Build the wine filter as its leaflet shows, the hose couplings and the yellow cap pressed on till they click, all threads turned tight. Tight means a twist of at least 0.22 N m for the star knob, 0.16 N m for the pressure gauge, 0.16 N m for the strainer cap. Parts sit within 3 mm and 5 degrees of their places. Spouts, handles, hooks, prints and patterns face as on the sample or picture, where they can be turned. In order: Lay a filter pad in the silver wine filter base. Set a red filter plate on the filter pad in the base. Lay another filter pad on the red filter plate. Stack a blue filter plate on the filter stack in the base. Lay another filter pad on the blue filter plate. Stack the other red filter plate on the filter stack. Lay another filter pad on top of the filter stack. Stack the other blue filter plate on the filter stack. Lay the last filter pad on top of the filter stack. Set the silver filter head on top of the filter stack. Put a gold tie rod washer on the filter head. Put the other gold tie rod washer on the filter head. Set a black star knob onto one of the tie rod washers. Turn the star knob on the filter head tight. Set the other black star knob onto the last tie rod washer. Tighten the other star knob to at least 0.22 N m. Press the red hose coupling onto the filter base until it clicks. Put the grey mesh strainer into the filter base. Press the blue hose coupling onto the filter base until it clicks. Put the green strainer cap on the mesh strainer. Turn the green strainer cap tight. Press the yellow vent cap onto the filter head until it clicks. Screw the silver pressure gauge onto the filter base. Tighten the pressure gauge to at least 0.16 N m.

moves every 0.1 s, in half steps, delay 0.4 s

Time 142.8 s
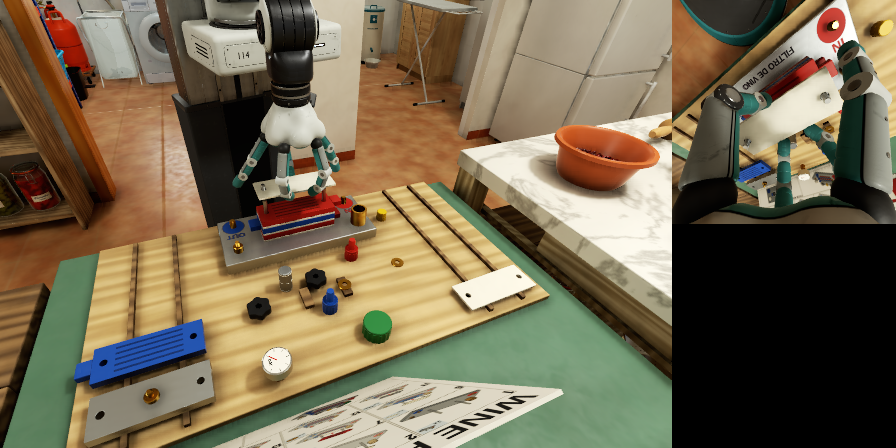C539 R484588385500600500538500407056t500464646i590471645m521529646r479529646l401468641e465438433

hold
hold
R498504502
R498510502
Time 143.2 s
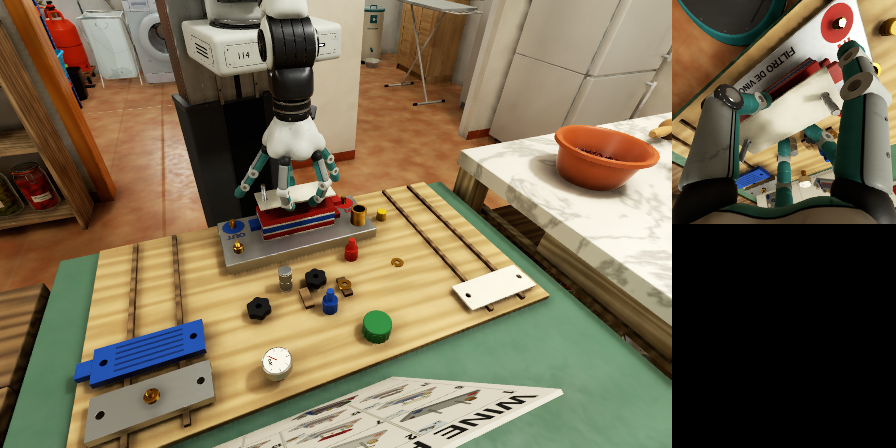C539 R484593385500600500538500407056t500464646i590471645m521529646r479529646l401468641e466440430

R498520500
R498524500
R498520500
R498512500
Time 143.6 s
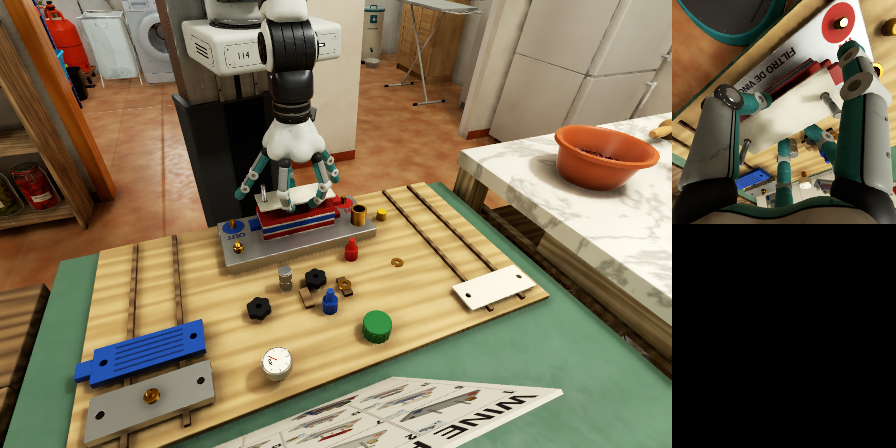C539 R484594386500600500538500407056t500464646i590471645m521529646r479529646l401468641e466441429

R498504502
hold
hold
hold
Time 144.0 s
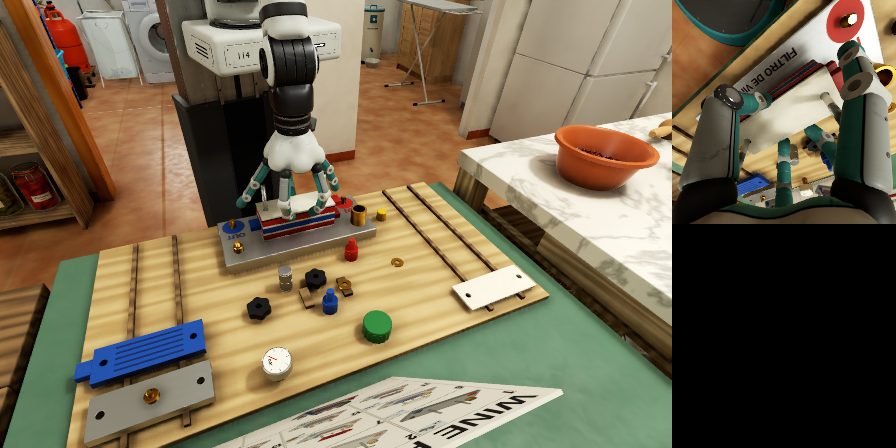C539 R484599385500600500538500407056t500464646i590471645m521529646r479529646l401468641e468444426

R500498500500498500500t500505499m499496499r500496499l499500500
Rt500501500m500499500r500499500
Rt500499500m500501500r500501500
Rm501501500r499501500
R498494502t500500499m501501500r499501500l501500501
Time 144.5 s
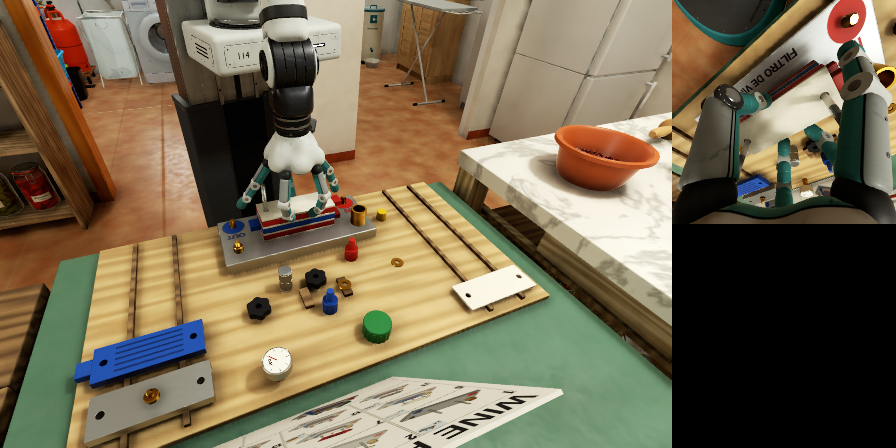C539 R484599385500600500538500408056t500464646i590471645m521529646r479529646l401468641e468444425

R498488502500502500500t500499500m501501500r499501500l500500501
R498470500t500498500m501501500r499501500
R496448498m501501500
R492424494i509497495m502501500r499501500l495498496
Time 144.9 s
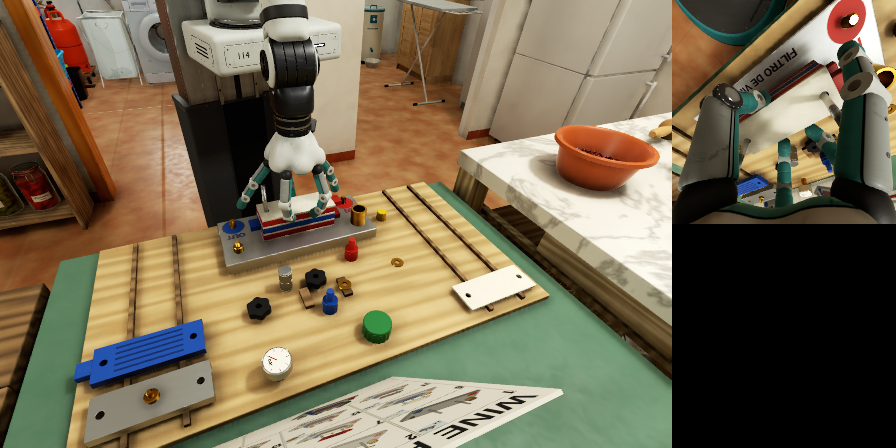C539 R484599385500600500539500408059t500462647i590471645m521530647r479530646l401468640e468444425

R487410484i513496492r499501500l491497493
R475410465i515495491m501501500r499501500l493498494
R460420446i513496491r499501500l489497491
R449448426i510497492l490497492
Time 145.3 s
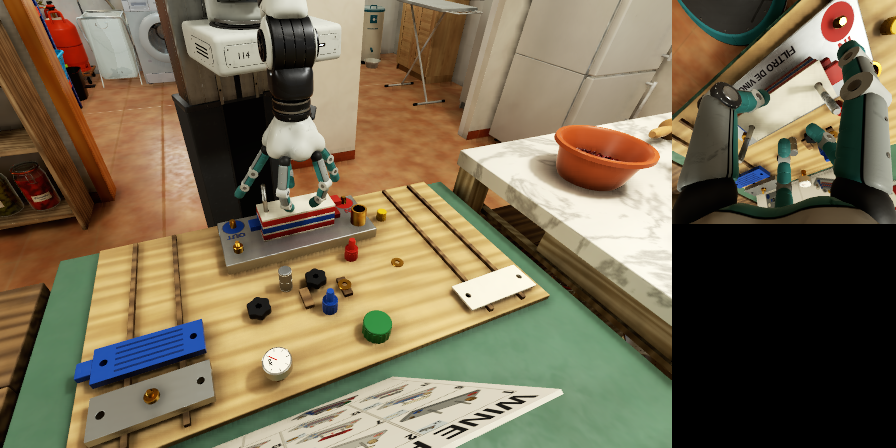C539 R484591385500600500538500407062t500460647i590471645m522532647r478531646l402468641e466440430

R441478414i506498495
R438506410i503499497l496499496
R438524410i503499497l497499497
R439536414
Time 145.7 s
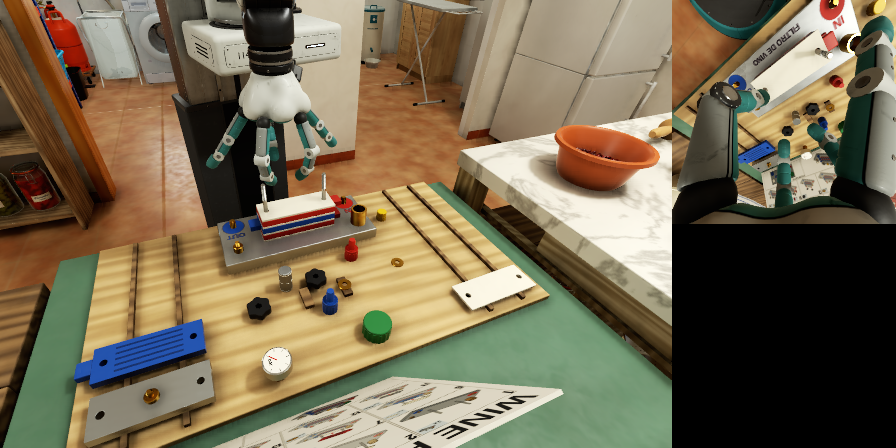C539 R477572376500600500538500408064t500460647i608465634m524532647r477532646l395466636e459433440

R441542418
R443548420
R445552420
R447556422
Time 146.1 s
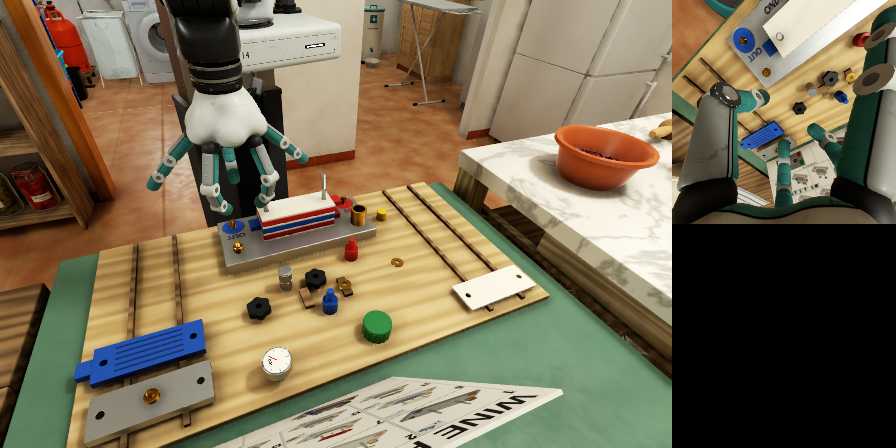C539 R464575356500600501538501408065t500460646i612463630m524532647r476533647l388464630e455439429

R449560424
R451562428
R453560434
R462550445
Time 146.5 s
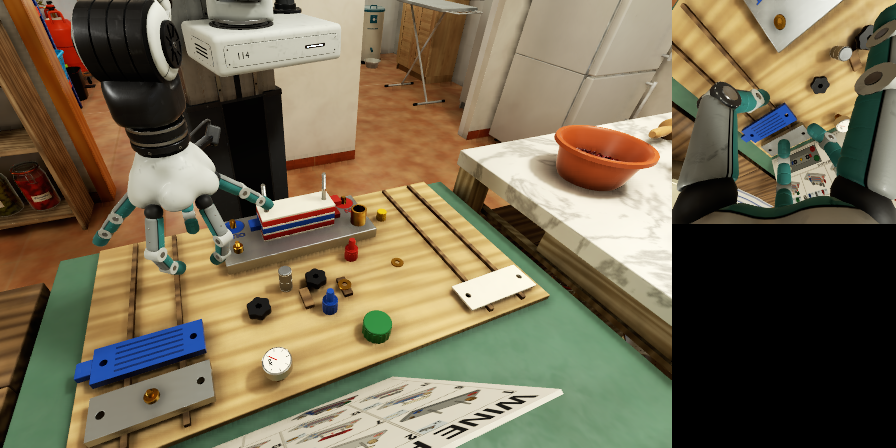C539 R451586338500600501538501408065t500460646i613463629m524533647r476533647l387463629e450452414

R472540461
R485524477
R494510490
hold
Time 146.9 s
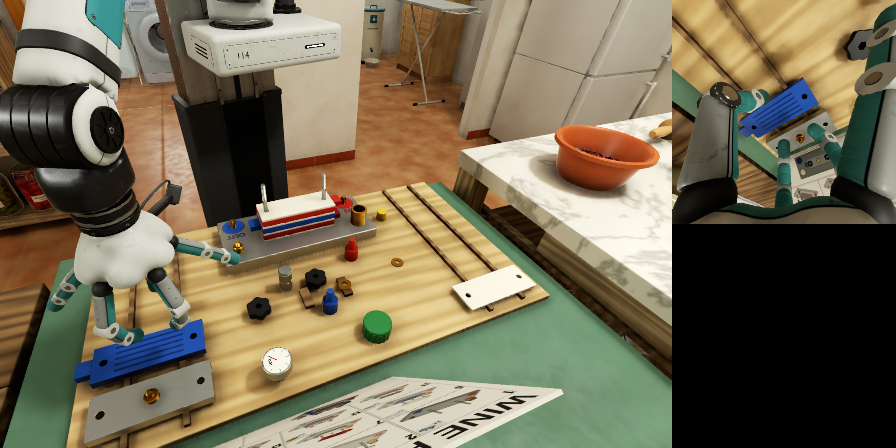C539 R441599322500600501538501407065t500460646i613463629m524533647r476533647l387463629e444469401

hold
R502498502
hold
hold
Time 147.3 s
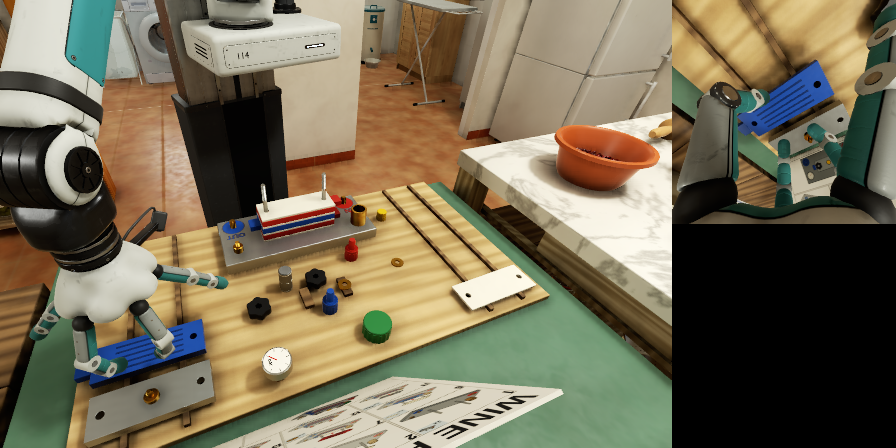C539 R437604317500600500538500407065t500460646i613463629m524533647r476533647l387463629e442478397

hold
hold
R502496504
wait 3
R500506502
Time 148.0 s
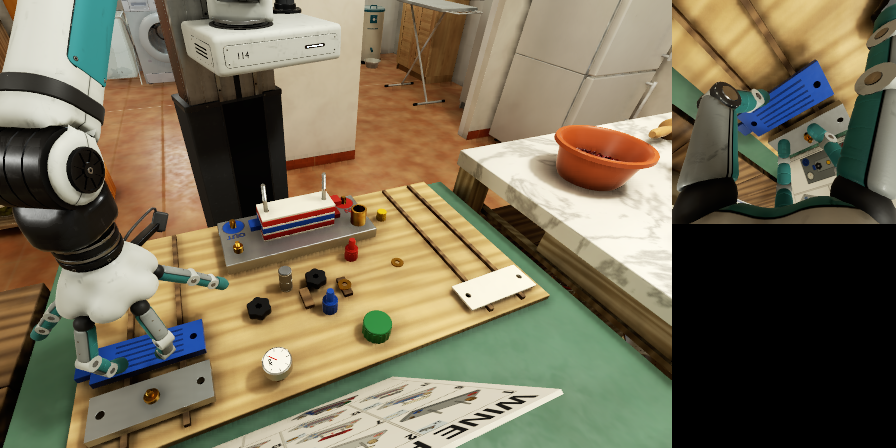C539 R438604317500600500538500407065t500460646i613463629m524533647r476533647l387463629e442478397

R500518502500502500500
R500534502
R500542502
R500536502
R500520502
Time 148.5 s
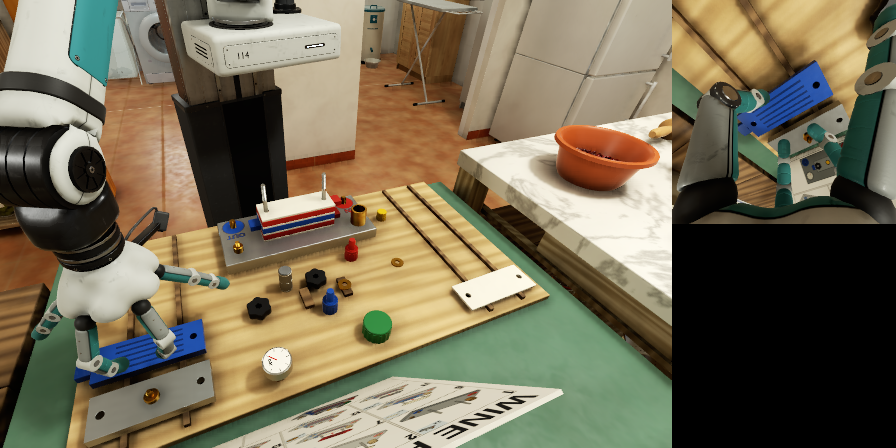C539 R438605317500600500538500407065t500460646i613463629m524533647r476533647l387463629e442478397

R500506502
hold
hold
Rm500501500
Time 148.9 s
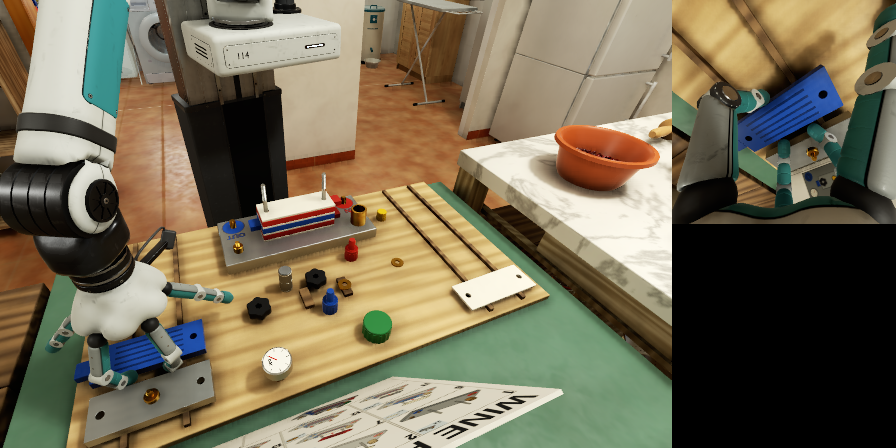C539 R438613317500600501537501407065t500460646i613463629m524532647r476533647l387463629e442484394

Rt500501500m499499500r501499500
Rt500505500m497496500r503497500
hold
Rt500505500m497496500r503496500
Rt500501500m500499500r500499500
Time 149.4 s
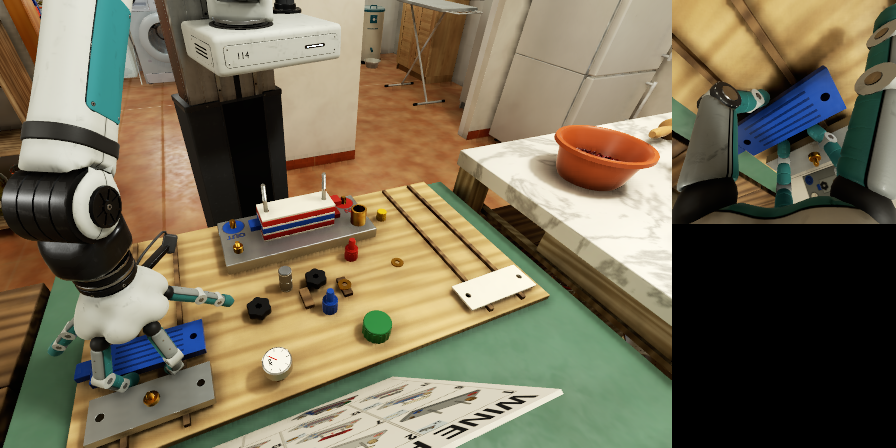C539 R438614317500600500537500407064t500460646i613463629m524532646r476532646l387463629e442484394

Rt500509497i498501502m496493498r504494498l503501502
Rt500517493i494502505m491487494r508488495l506502505
Rt500523490m488483492r511484493l506502505
Ri494502505r510485493l506502505
R500492502i494502505m490483492r509484492l506502505
R502486504i494502505r509484493l506502504
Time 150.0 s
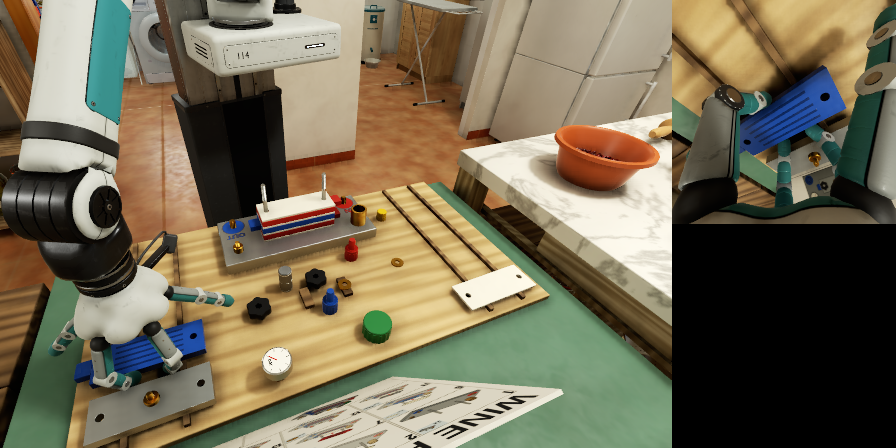C539 R438614317500600500537500407057t500463647i613463629m522530647r479530647l388464630e442484394

R504476508t500522490i494502504m492483492r508484493l506502504
R509466514i494502504m492483493l507502504
R521458533i494502504l507502504
R534454555i493502504m493483493l507502504
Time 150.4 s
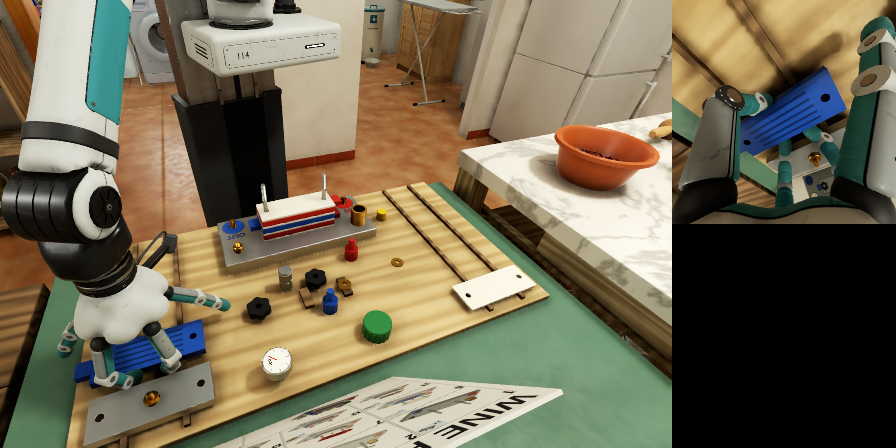C539 R438614317500600500537500407054t500465646i605466636m519529646r481529646l395466636e442484394

R545452572
R551448580m493482493r507483493l505502503
R555446584i497501502l504501502
R555448584
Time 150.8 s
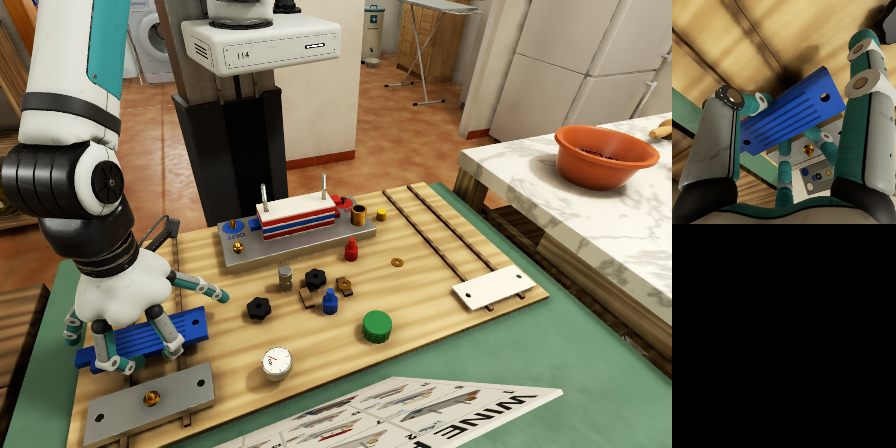C539 R440608321500600500537500407053t500465646i598468641m519529646r481529646l403469641e444477397

R555450584
R555450586
R555452586i500500499m494482493r506483493
R555454586
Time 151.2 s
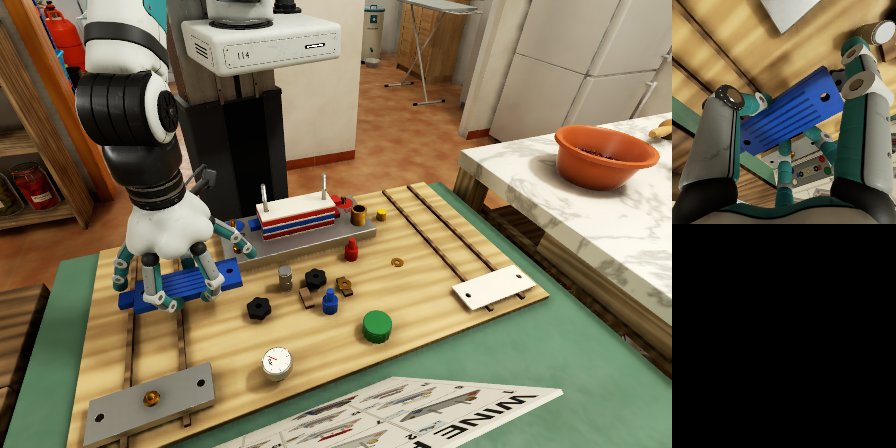C539 R451597337500600500537500407053t500465646i593470644m519528646r481529646l409471644e449459407

R557456588
R557460588i499501501
R555468586
R553478580
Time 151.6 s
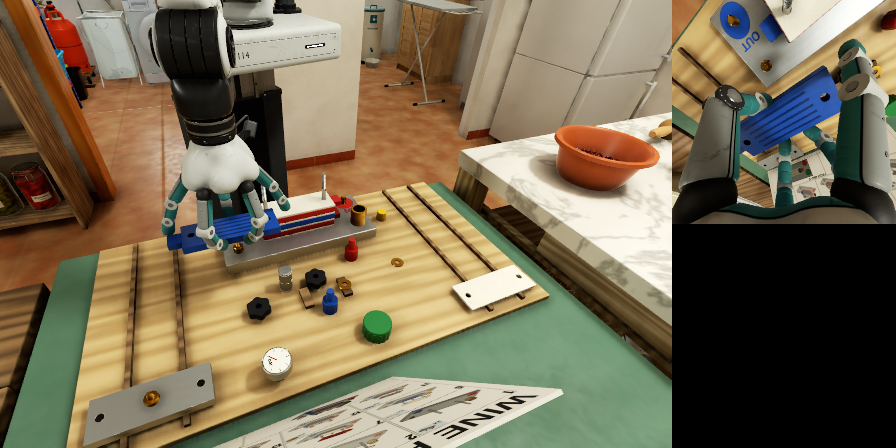C539 R464587356500600499537500407053t500465646i591470645m519528646r481529646l410471645e455445421

R543496566502498500500m494481493r505482493
R530510547
R515514523
R502512508
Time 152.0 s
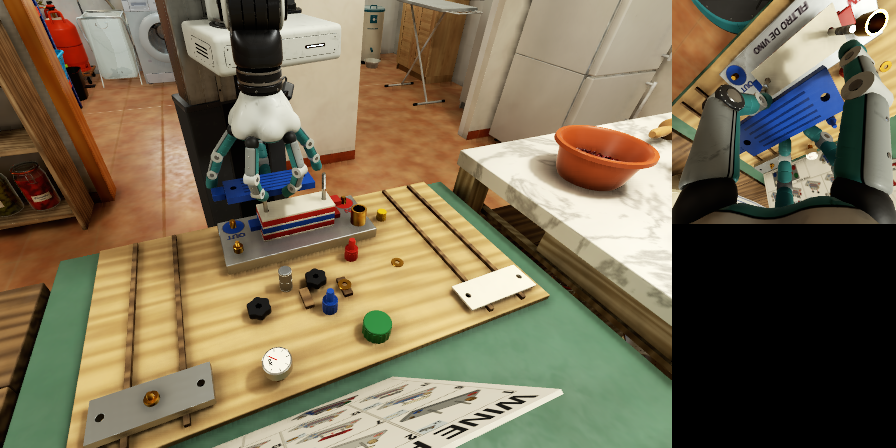C539 R477578375500600499537500407053t500464646i590471645m520528646r481528646l410471645e459436436

hold
R498500500
Rm496481493r505482493
hold
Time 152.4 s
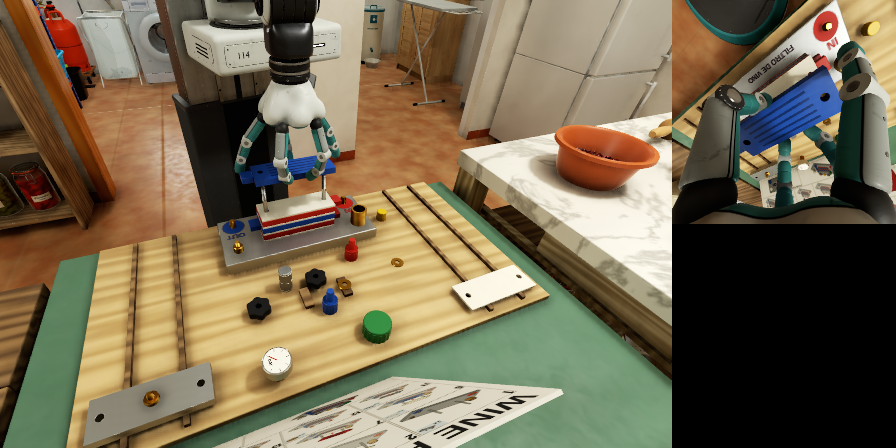C539 R484579385499600500538500407053t500464646i590471645m519528646r481528646l410471645e462434440

hold
hold
hold
R496498500r503482494
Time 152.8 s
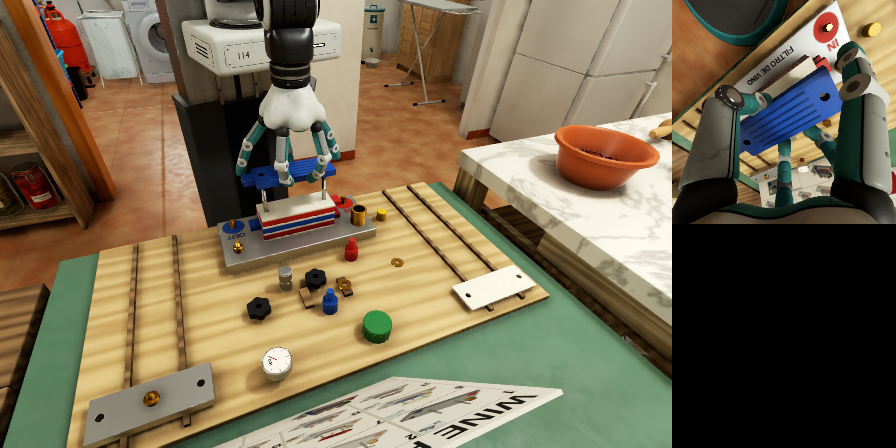C539 R484580385499600500538501407053t500464646i589471645m520528646r481528646l410471645e462434439

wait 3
R500502500
R502506502
R500510502
R498516502
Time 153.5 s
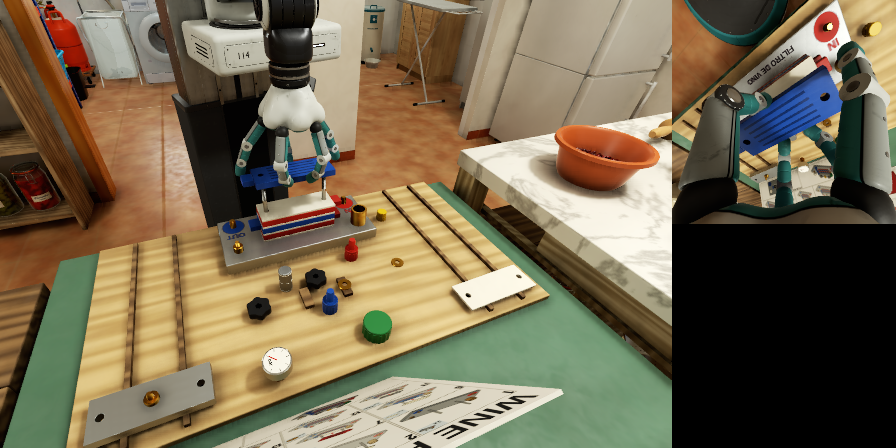C539 R484580385500600500538501407053t500464646i589471645m520528646r480528646l410471645e462434439

R498526502500502498500
R498532500m497481493
R498532500498500500500
R498528502
